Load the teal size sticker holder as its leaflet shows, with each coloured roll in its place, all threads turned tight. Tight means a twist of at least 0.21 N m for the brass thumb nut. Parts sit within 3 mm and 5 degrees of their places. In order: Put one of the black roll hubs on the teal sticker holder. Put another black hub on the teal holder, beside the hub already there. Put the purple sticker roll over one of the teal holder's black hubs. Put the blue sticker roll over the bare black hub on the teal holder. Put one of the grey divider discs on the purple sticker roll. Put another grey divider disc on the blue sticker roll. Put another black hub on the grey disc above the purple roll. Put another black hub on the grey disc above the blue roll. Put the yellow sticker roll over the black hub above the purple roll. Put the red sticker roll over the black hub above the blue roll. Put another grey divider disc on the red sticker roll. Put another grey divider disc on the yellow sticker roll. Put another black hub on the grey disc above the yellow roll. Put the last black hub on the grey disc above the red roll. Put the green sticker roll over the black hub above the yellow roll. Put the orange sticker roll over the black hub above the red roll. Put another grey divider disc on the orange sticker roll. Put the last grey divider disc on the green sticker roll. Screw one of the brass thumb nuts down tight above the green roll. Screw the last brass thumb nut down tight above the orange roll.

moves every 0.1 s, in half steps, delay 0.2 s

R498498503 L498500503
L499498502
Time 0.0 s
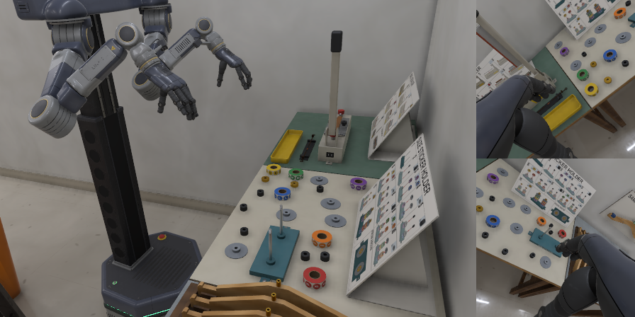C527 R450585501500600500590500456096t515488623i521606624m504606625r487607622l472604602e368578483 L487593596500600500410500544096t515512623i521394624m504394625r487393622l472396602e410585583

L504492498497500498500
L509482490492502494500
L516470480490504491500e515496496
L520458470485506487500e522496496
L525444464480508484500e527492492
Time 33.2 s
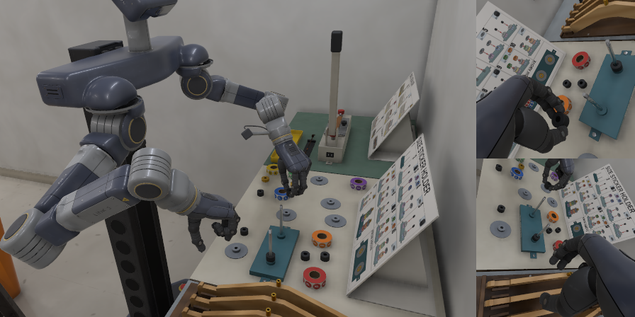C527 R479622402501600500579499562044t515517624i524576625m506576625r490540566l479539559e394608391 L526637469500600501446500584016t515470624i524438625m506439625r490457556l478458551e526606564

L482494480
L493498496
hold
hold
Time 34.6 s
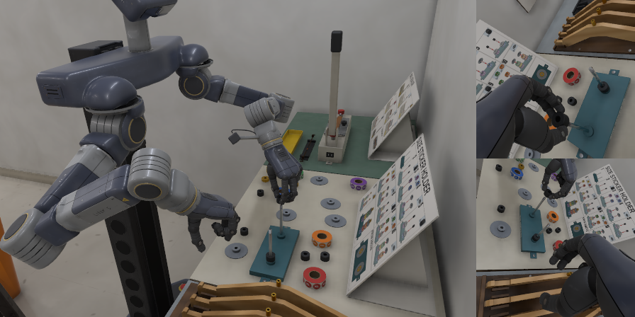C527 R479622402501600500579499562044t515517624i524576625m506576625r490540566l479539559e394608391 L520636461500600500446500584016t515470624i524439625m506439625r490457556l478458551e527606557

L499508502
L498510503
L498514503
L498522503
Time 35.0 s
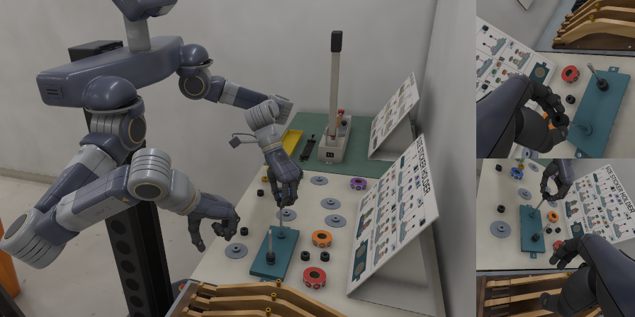C527 R479622402501600500579499562044t515517624i524576625m506576625r490540566l479539559e394608391 L520639461500600500447500585016t515470624i524439625m506439625r490457556l478458551e526607558

L498536503
L499552504
L499558504e487524513
L498558503e488522511
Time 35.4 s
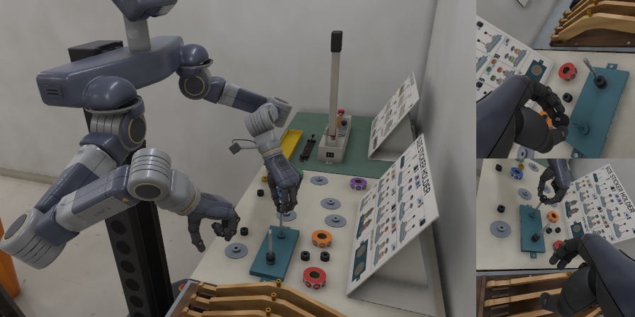C527 R479622402501600500579499562044t515517624i524576625m506576625r490540566l479539559e394608391 L520646461500600500447500585016t515470624i524438625m506439625r490457556l478458551e524611559

L499558502e484524509
L499554502e484524509
L498538503
L498520503
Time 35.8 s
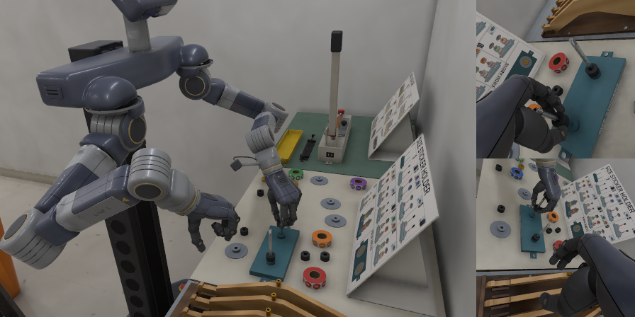C527 R479622402501600500579499562044t515517624i524576625m506576625r490540566l479539559e394608391 L520659461500600500447500585016t515470624i524438625m506439625r490457556l478458551e521616561

L498508503
hold
hold
L498498503t502489497i499507498m500505498
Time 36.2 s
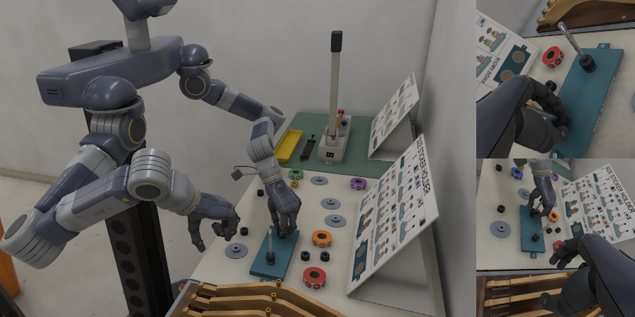C527 R479622402501600500579499562044t515517624i524576625m506576625r490540566l479539559e394608391 L520663461500600500446500584016t515470624i524438625m506439625r490457556l478458551e520618562

Lt501496499i500502499m500502499
L499496502t500501500i500499500m500499500
L499494502t500502500i500498500m500498500
Lt500503500i499497500m500497500
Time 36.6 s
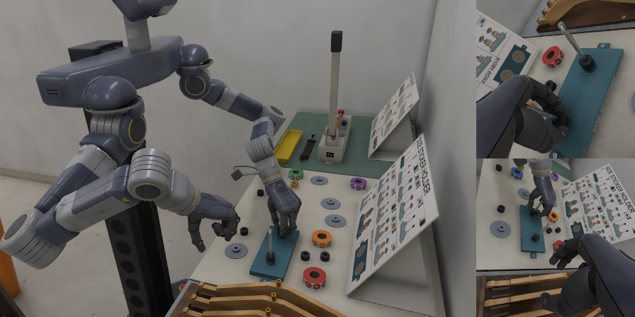C527 R479622402501600500579499562044t515517624i524576625m506576625r490540566l479539559e394608391 L520663461500600500446500584018t515471624i524437625m507438625r490457556l478458551e520618561

L501492503t500504500i500496500m500496500
L501476503t500512500i500488500m500487500r500502504l500501504
L499458502t500519500i500481500m500480500r500501503l500501503
L498438503t500523500i500476500m500477500r500502507l501502506
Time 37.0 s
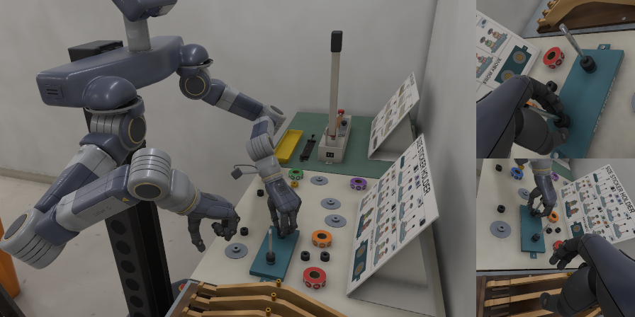C527 R479622402501600500579499562044t515517624i524576625m506576625r490540566l479539559e394608391 L521660461500600500446500584029t515476624i524432626m507432625r490457557l478459552e521617561

L498420503m500483500r500500504l500501503e524460490
L499406502t500509500r500500504l500500503e528450483
L504408505r500500502l500500502e524452485
L523448520500492500500r500500502e512474508
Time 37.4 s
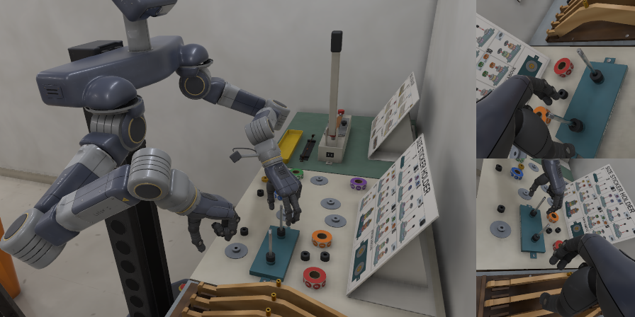C527 R479622402501600500579499562044t515517624i524576625m506576625r490540566l479539559e394608391 L520644461500600500446500584074t515498624i524408626m507409625r490459563l478460557e525609559

L545492537499484502500
L566518556499482502500r500500502l501500501
L579524565500486500500r500501501
L581526569500486500500r500501501e479508568
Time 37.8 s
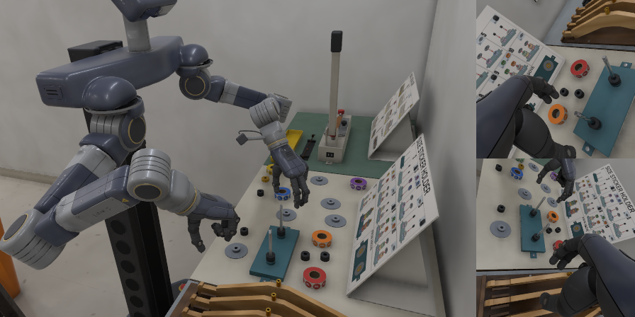C527 R479622402501600500579499562044t515517624i524576625m506576625r490540566l479539559e394608391 L529639469500600500439500579076t515499624i524408626m507408625r490459565l478460558e525608566

L581526569500484500500
L580524571500478500500
L580524571500474500500
L579524573501468498500e480506537
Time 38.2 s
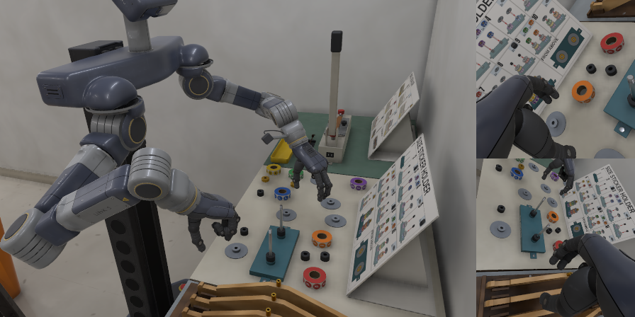C527 R479622402501600500579499562044t515517624i524576625m506576625r490540566l479539559e394608391 L547645484499600500429500571076t515499624i524408626m507408625r490460566l479460559e519610579

L579524573501466498500e482504531
L578524574500464500500e483506522
L578524574500466500500e484506520
L577524576501470498500e486504517
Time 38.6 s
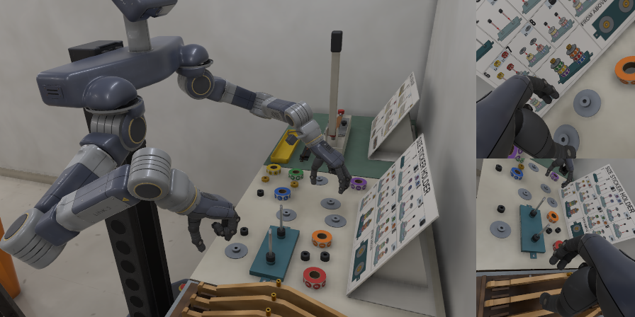C527 R479622402501600500579499562044t515517624i524576625m506576625r490540566l479539559e394608391 L564650500499600500414499551076t515499624i524408626m507408625r490460566l479460559e515612587

L575524575501472498500e488504514
L575524575500476500500e493502510
L575524575500478500500e497498508
L573524571501480498500
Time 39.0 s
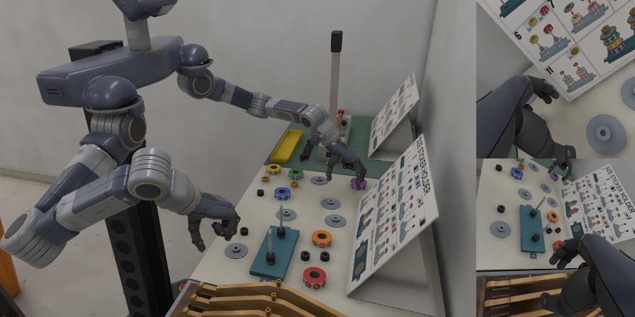C527 R479622402501600500579499562044t515517624i524576625m506576625r490540566l479539559e394608391 L581656516499600500405499532076t515499624i524408626m507408625r490460566l479460559e512613590

L566522564501480498500
L546516546499480497500
L529508529499482497500
L512504515
